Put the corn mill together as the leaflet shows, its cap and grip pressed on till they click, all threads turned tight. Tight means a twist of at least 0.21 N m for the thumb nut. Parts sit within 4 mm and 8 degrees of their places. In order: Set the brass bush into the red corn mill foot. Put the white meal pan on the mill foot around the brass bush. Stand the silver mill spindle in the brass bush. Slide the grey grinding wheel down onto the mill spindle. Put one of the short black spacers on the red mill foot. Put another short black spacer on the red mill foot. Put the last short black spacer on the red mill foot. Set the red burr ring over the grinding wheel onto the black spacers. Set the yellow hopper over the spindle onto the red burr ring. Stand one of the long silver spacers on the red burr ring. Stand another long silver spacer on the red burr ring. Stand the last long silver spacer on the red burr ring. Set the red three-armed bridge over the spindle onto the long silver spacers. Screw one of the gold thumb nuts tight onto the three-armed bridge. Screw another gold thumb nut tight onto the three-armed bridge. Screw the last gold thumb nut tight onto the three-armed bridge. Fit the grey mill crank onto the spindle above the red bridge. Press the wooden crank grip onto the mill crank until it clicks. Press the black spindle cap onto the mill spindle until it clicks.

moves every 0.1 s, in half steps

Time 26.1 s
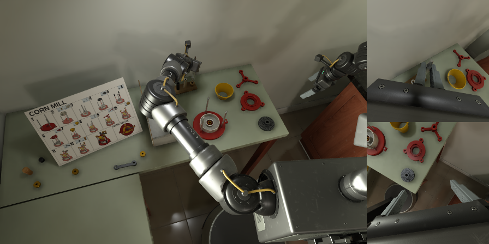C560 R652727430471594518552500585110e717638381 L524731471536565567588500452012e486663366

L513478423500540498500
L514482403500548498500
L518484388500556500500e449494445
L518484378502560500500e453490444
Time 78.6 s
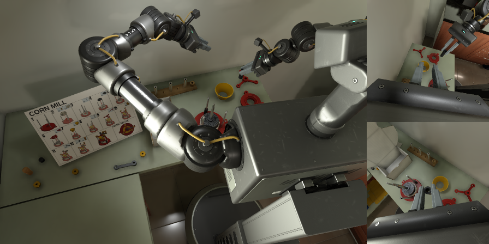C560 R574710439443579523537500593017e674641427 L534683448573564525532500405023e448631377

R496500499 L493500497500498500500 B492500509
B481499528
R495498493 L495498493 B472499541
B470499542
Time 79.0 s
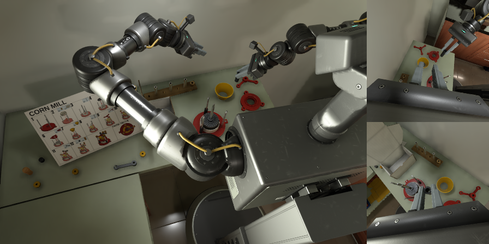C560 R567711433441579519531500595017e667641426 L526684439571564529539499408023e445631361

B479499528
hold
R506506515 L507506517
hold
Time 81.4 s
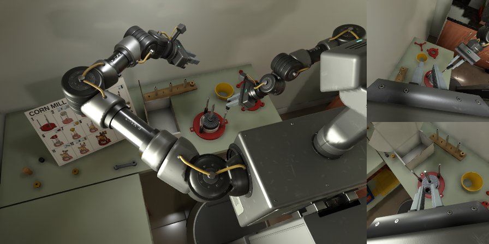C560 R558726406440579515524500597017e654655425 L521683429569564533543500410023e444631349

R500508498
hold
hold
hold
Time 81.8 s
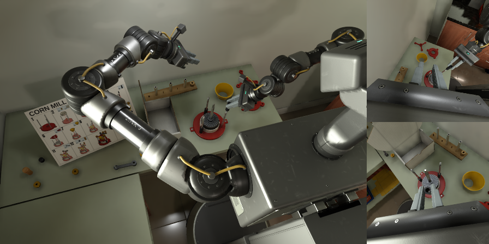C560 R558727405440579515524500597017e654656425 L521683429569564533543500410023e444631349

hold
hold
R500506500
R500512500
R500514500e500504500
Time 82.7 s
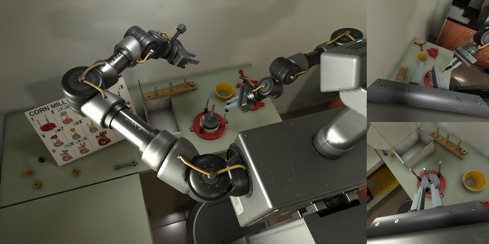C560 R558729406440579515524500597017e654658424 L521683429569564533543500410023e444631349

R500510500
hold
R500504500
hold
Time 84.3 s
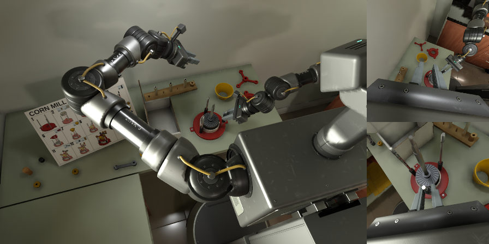C560 R558753405440579515524500597017e657678418 L521683429569564533543500410023e444631349

R500552500e498530488
R500560500
R500566500
R500558500
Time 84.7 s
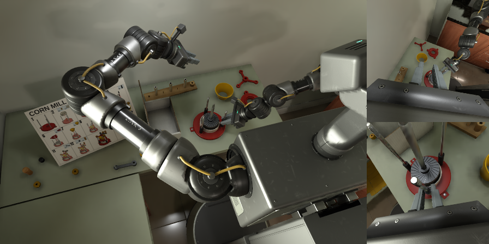C560 R558766405440579515524500597017e656685416 L521683429569564533543500410023e444631349

R502538500
hold
hold
hold
hold
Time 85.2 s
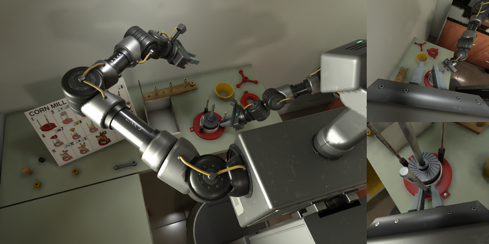C560 R558769405440578515524500597017e657688414 L521683429569564533543500410023e444631349

R500502500500500498510
R502496500500500500506
R508474499
R518450499500502502500
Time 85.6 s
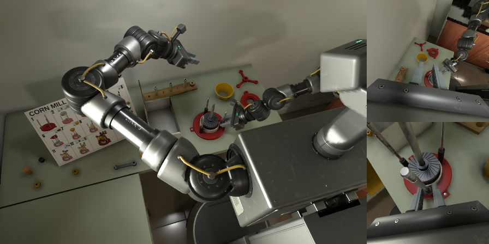C560 R558768405440579515524500597023e657687414 L521683429569564533543500410023e444631349

R535454505500512502500
R552478512501522504500
R572502524503534506500
R586510534505540507505e584522465
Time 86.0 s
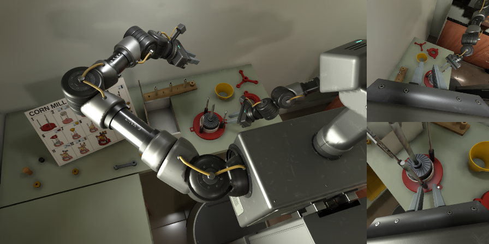C560 R566762407440578521533500594023e667686413 L521683429569564533543500410023e444631349

R594514547505550507500
R596514558507558509519
R593516569507564509500
R591516579509566509523
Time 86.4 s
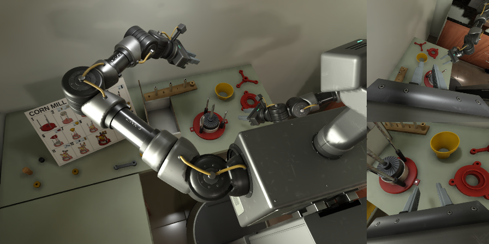C560 R583764416448573543563499578042e683691404 L521683429569564533543500410023e444631349

R582514589511564508500
R574516588511560506522e505526477
R558518578511552506500e490522487
R544520564509542505506
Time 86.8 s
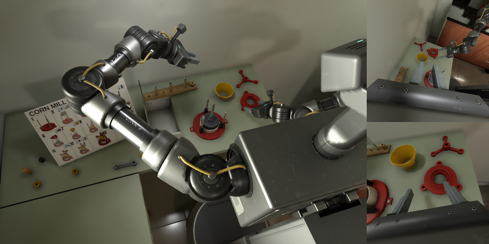C560 R600768434469567567591499542078e685696399 L521683429569564533543500410023e444631349

R529520546507530503500
R521516535504522501500
R509508519502512502500
R503502508
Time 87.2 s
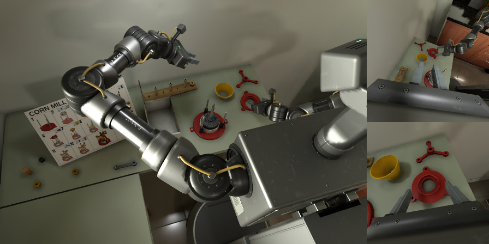C560 R605771441479565573596500528084e683699398 L521683429569564533543500410023e444631349

hold
R500500500
hold
hold
R500500500
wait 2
R497510509
R493520519
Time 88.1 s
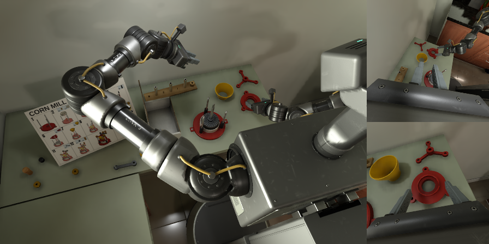C560 R605772441479565573596500527084e683700398 L521683429569564533543500410023e444631349

R490526528
R490522530
R491518524
R494514517
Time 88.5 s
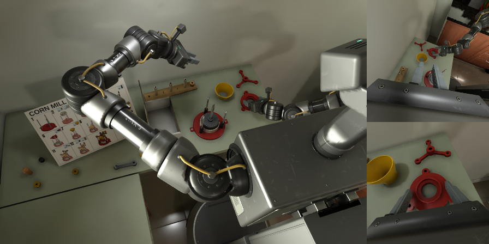C560 R603776447479565574596500527084e680701398 L521683429569564533543500410023e444631349

R497510509
hold
hold
R500500500500500500474
hold
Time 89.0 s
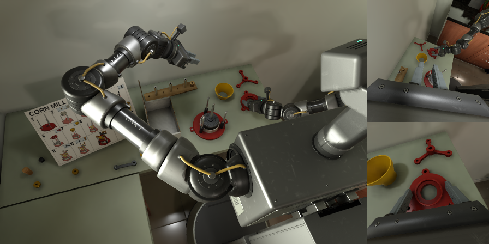C560 R603777448479565573596500527084e679702398 L521683429569564533543500410023e444631349

hold
hold
hold
hold
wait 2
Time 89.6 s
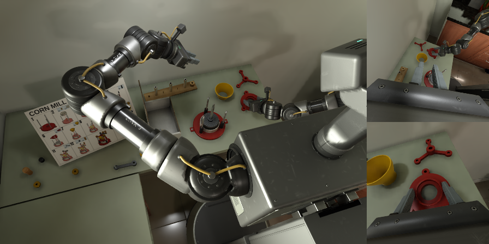C560 R603777448479565573596500527070e679702398 L521683429569564533543500410023e444631349

R493470497500494500500
R485440492500488500500
R470410488502476502500
R461398480502466502500
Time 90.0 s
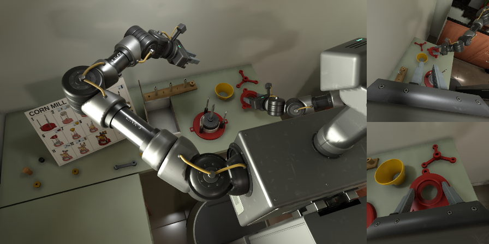C560 R600767446472565570593500537070e683698400 L521683430569564533543500410023e444631349

R445394472502454502500
R432394466502444502500
R425406461502436502500
R425414459502432502500e502430538
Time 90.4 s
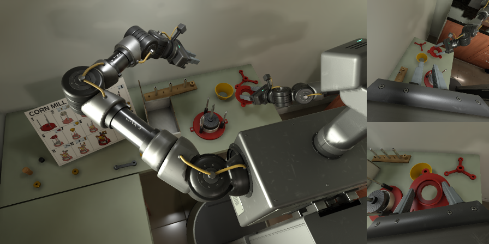C560 R587749440448565556573500569070e688686405 L521683429569564533543500410023e444631349

R427422456500432500500
R428422454500432500500
R428420452500432500500
R430420452502432502500
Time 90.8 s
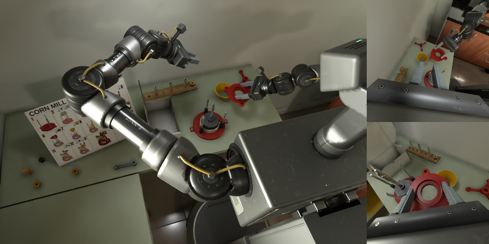C560 R574736431429566527536500593070e685674412 L521683429569564533543500410023e444631349

R430420450502432502500
R430422452500430502500
R428420448500426502500e427436539
R425420446500422502500e411432540
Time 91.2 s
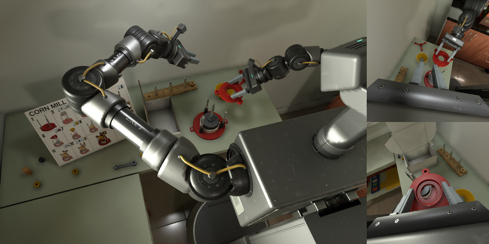C560 R561722422425565491489501599070e675662419 L521683429569564533543500410023e444631349

R425430443500420502500e392434536
R425442445500420502500e379442528
R436470451500430502500e379458518
R450502461500442502500e386480509
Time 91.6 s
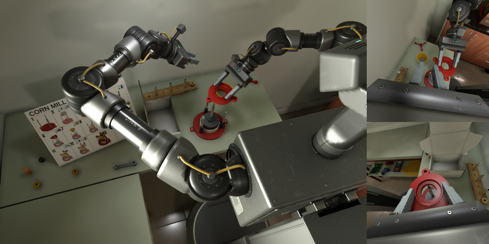C560 R548715412438565456443501582070e653652425 L521683429569564533543500410023e444631349

R463538469500456502500e405504498
R474564478500468502500e417524496
R488576488500484502500e448536494
R495570497
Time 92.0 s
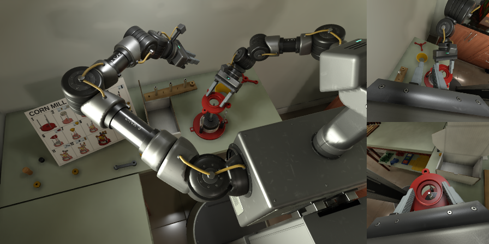C560 R543727408447565445428500570070e637655425 L521683429569564533543500410023e444631349

R502542500
hold
hold
hold
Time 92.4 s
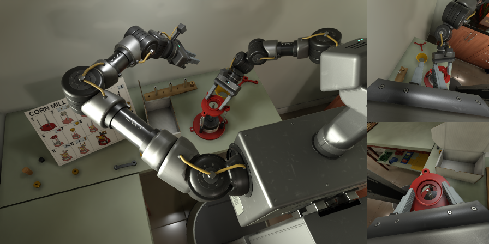C560 R543731408447565446429500570070e636658424 L521683429569564533543500410023e444631349

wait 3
R502496500
hold
hold
R502494498
hold
hold
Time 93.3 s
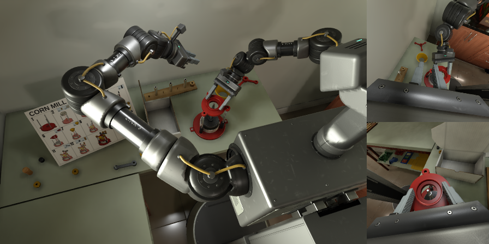C560 R543731408447565446429500570070e636658424 L521683429569564533543500410023e444631349

hold
R502504498
R502512498
R502514498
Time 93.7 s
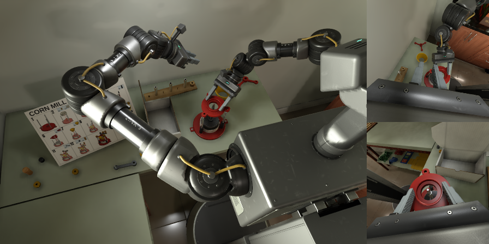C560 R543733408447565446429500570070e636659424 L521683429569564533543500410023e444631349

R502506500
R502502500
R500500500
R500504500
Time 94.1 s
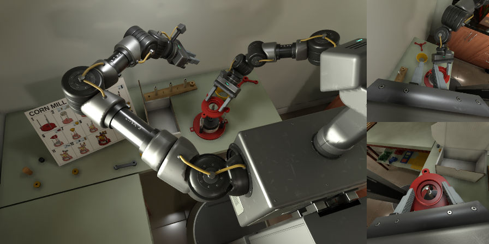C560 R543734408447565446429500570070e635660424 L521683429569564533543500410023e444631349

R500508500
hold
hold
hold
hold
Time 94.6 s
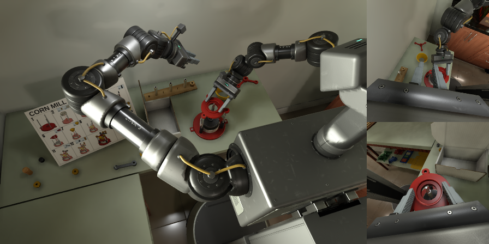C560 R543736408447565446429500570070e635661423 L521683429569564533543500410023e444631349

hold
R502514500
R502532500
R502544498
R500540500
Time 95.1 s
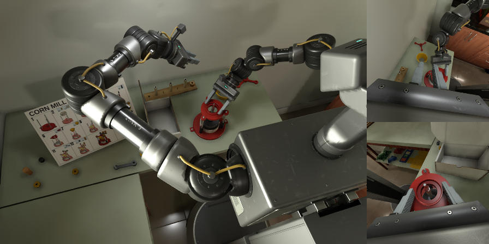C560 R543740408447565446429500570070e633664423 L521683429569564533543500410023e444631349

R502534500
R502528500
R502524498
R502524498
